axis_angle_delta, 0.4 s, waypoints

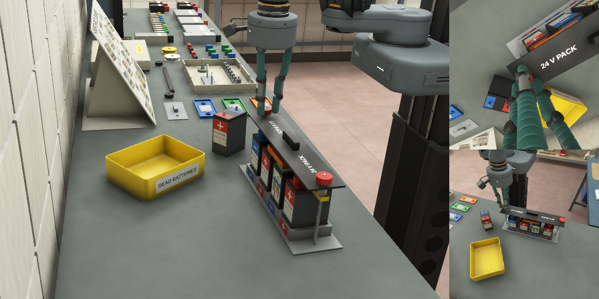R 461 185 154, 0 0 -100, -24 97 0, 25. Camera 779 1178 561, -20 -87 -45, -98 21 4

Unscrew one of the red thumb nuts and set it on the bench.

position: 0.1 -0.1 -0.1; rotation: 0.00 0.00 -1.00 17.9; gripper: 3.6
